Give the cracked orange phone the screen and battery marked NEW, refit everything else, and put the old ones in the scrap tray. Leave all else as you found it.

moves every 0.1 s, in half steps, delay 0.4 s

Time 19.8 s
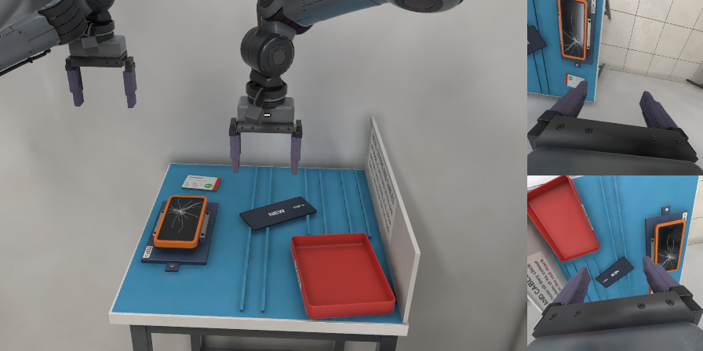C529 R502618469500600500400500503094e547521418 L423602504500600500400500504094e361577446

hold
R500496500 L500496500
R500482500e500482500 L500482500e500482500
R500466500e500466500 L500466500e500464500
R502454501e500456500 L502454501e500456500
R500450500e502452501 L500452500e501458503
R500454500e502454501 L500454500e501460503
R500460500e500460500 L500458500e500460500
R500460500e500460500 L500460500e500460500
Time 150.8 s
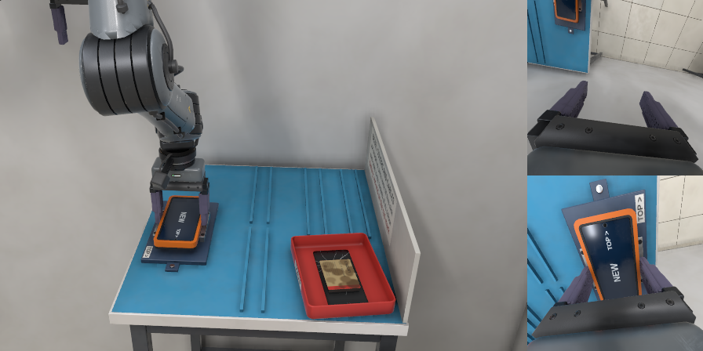C529 R461655482500600500400500504081e461551406 L409580535500600500400500504094e347556477

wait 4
R498500499
hold
hold
hold
R500486500
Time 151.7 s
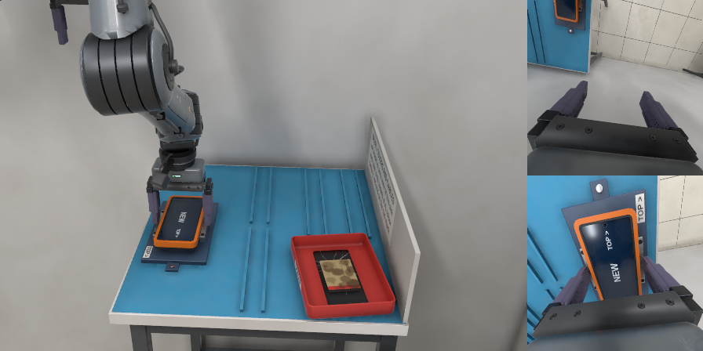C529 R461655482500600500400500504094e461551406 L409580535500600500400500503094e347556477

R501470498
R500450488
R499434478
R498430461
R498434450
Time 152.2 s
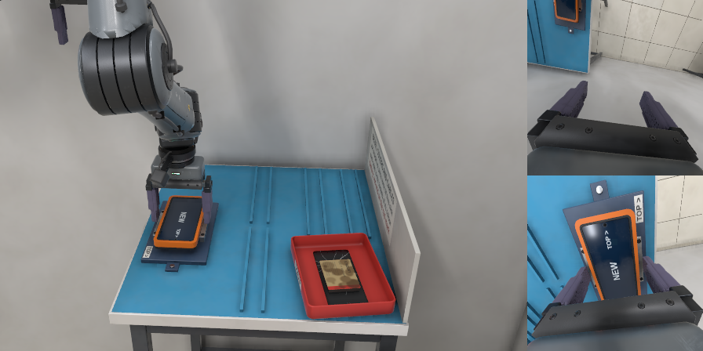C529 R461652481500600500400500504094e461550404 L409580535500600500400500504094e347556477

R498446445
R497458447
R499470460
R500482472
R499494486
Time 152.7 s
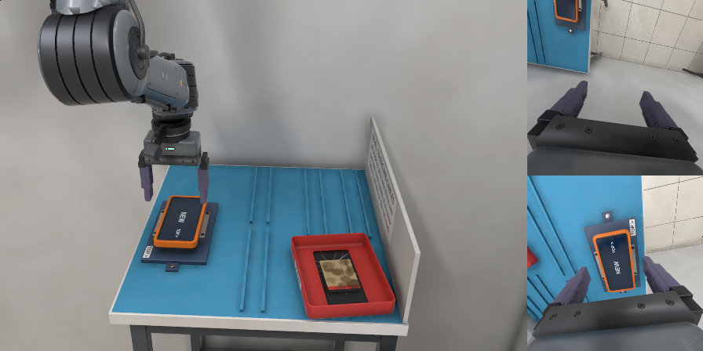C529 R460635472500600500400500504094e456543393 L409580535500600500400500504094e347556477

hold
R500500500
hold
hold
hold
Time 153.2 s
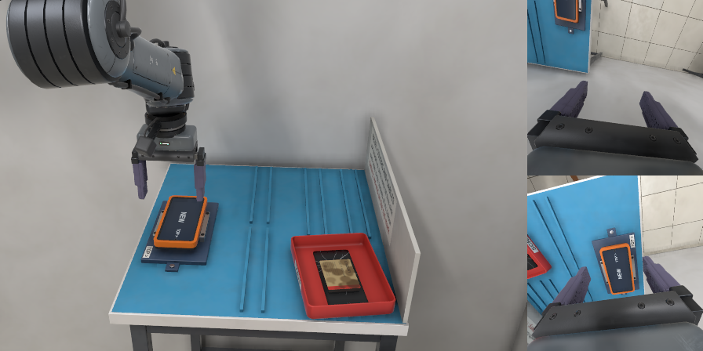C529 R460629464500600500400500504094e454534384 L409580535500600500400500503094e347556477

hold
hold
hold
hold
hold
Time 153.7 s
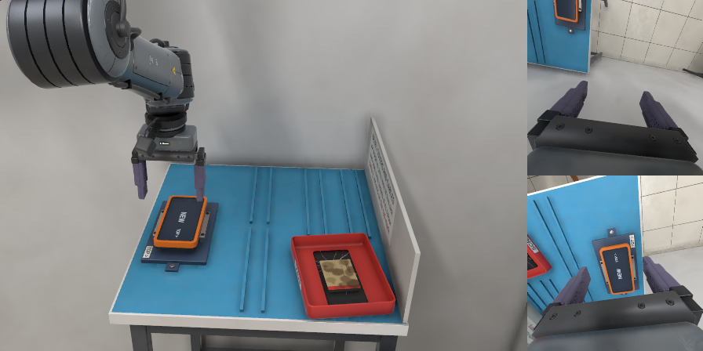C529 R460629464500600500400500504094e454535384 L409580535500600500400500504094e347556477

hold
hold
hold
hold
hold
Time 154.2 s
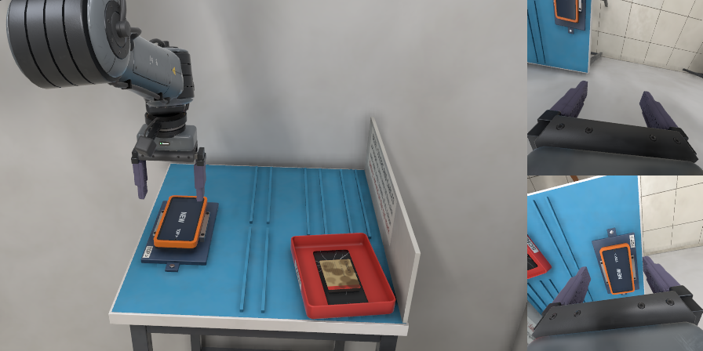C529 R460629464500600500400500504094e454535384 L409580535500600500400500504094e347556477

done
